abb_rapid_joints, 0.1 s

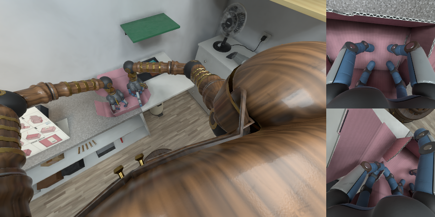R joints 35 63 -94 85 69 -87 -24, 681 -128 54, -11 3 -99, 24 97 1, 0, tips 0 2 172, 116 0 176, -3 20 178, -14 1 180. L joints 18 84 -123 82 89 -57 21, 693 45 21, -1 0 -100, -71 70 0, 56, tips 0 38 179, 38 1 179, 0 -38 179, -38 0 179. Torso joints 523. Base. Camera 92 -34 848, 40 -24 -88, -51 -86 0
T_ROB_R: MoveAbsJ [35.4,63.0,-93.7,85.3,69.4,-87.0,-24.5], vmax, fine, tool0;
T_ROB_R: g_MoveTo 0.0;
T_ROB_R: Set_thumb [0.0,2.5,172.4];
T_ROB_R: Set_index [116.4,-0.5,176.2];
T_ROB_R: Set_middle [-3.1,19.7,177.6];
T_ROB_R: Set_ring [-13.8,1.3,180.1];
T_ROB_L: MoveAbsJ [17.8,84.2,-122.9,81.6,88.8,-56.7,21.3], vmax, fine, tool0;
T_ROB_L: g_MoveTo 56.2;
T_ROB_L: Set_thumb [0.0,38.2,179.0];
T_ROB_L: Set_index [38.0,0.9,178.8];
T_ROB_L: Set_middle [-0.1,-37.7,178.5];
T_ROB_L: Set_ring [-38.1,0.0,178.5];
Set_torso [522.9];
Set_base [0.0,0.0,0.0];

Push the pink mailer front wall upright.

T_ROB_R: MoveAbsJ [36.2,62.8,-94.5,87.2,67.3,-86.2,-23.1], vmax, fine, tool0;
T_ROB_R: Set_thumb [-1.0,11.5,165.4];
T_ROB_R: Set_index [114.1,-1.4,177.2];
T_ROB_R: Set_middle [-1.9,4.7,169.6];
T_ROB_R: Set_ring [-2.0,-0.3,174.1];
T_ROB_L: MoveAbsJ [17.6,83.5,-123.5,81.2,88.0,-56.1,21.6], vmax, fine, tool0;
T_ROB_L: g_MoveTo 63.6;
T_ROB_L: Set_thumb [0.0,39.9,179.9];
T_ROB_L: Set_index [41.2,5.8,180.8];
T_ROB_L: Set_middle [0.9,-44.0,180.6];
T_ROB_L: Set_ring [-40.9,0.1,180.5];
Set_torso [521.9];
